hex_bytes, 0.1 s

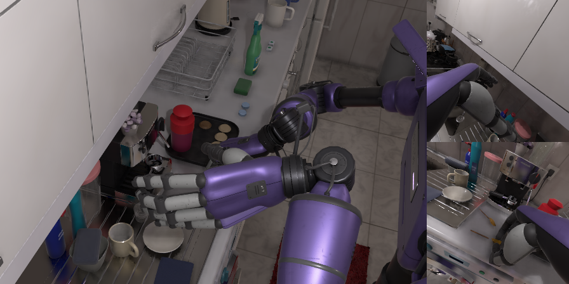R 137 1306 1154, -9 98 -19, -96 -4 28, 2, tips 29 60 195, 31 100 198, 11 76 116, -17 71 104, -37 71 93. L -16 821 793, -68 43 60, 69 9 72, 168, tips 26 19 216, 37 -182 218, 7 -183 219, -22 -184 213, -49 -181 180. Camera 1308, 5 68 73, 100 -8 0

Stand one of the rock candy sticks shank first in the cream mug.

83181975D7F07E07E0FFF8008008007FF7F3801800800800800800800800800800800800800800800800000800800800800800800800800800800800800800800800
